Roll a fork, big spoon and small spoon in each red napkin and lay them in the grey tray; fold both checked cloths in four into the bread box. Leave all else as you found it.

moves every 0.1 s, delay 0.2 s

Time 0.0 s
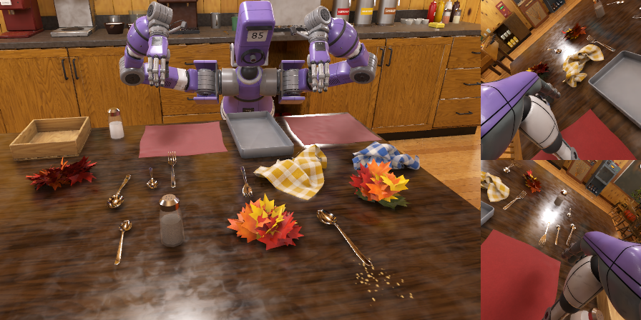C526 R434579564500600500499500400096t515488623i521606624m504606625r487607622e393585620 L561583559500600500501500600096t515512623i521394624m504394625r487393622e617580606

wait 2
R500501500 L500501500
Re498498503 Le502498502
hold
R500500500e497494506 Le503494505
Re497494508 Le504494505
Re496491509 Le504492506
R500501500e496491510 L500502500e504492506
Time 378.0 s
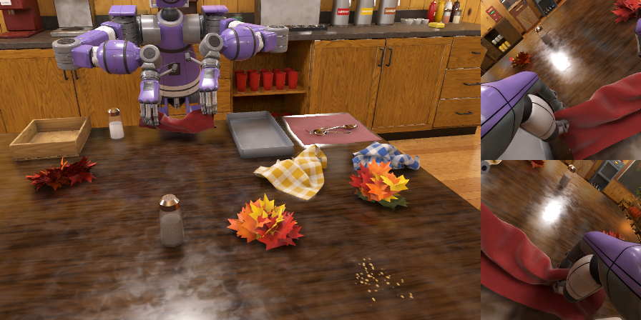C526 R426613552500600500500500400000t516543622i521557625m504558624r488555622e350562583 L470604552500600500501500600000t516457622i521443625m504442624r488439621e533555620

hold
hold
hold
hold
hold
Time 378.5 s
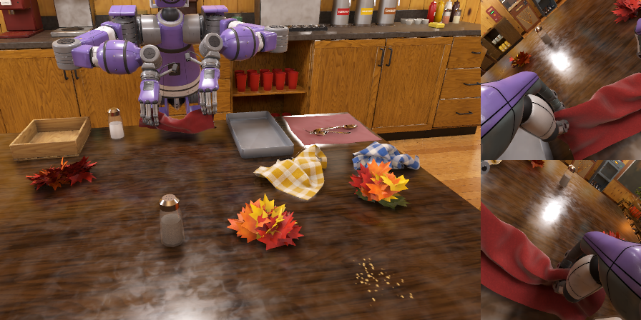C526 R426613552500600500500500400000t516543622i521557625m504558624r488555622e350562583 L470604552500600500501500600000t516457622i521443625m504442624r488439621e533555620

hold
hold
hold
hold
hold
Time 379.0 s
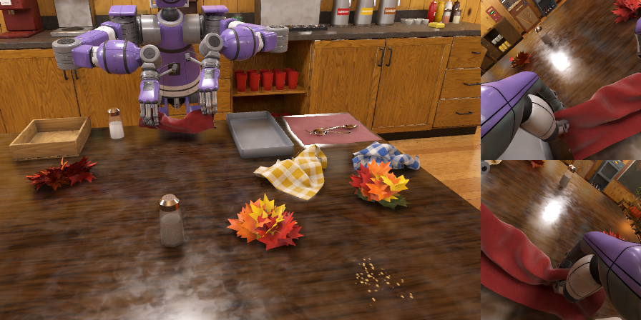C526 R426613552500600500500500400000t516543622i521557625m504558624r488555622e350562583 L470604552500600500501500600000t516457622i521443625m504442624r488439621e533555620

hold
hold
hold
hold
hold
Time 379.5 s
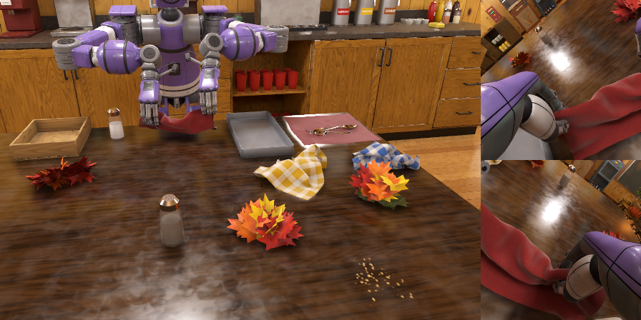C526 R426613552500600500500500400000t516543622i521557625m504558624r488555622e350562583 L470604552500600500501500600000t516457622i521443625m504442624r488439621e533555620

hold
hold
hold
hold
hold
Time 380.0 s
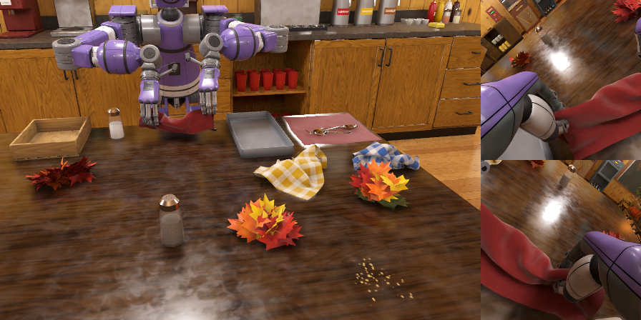C526 R426613552500600500500500400000t516543622i521557625m504558624r488555622e350562583 L470604552500600500501500600000t516457622i521443625m504442624r488439621e533555620

hold
hold
hold
hold
hold
